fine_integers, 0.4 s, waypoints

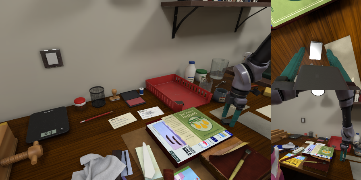R 340 -693 783, 2 0 -100, 30 -95 0, 60. Camera 586 -7 1258, 28 -83 -48, -95 -32 0
34007,-69289,78287,31046,4785,336,6014

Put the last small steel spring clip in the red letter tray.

33985,-69240,77575,31112,4802,309,4114
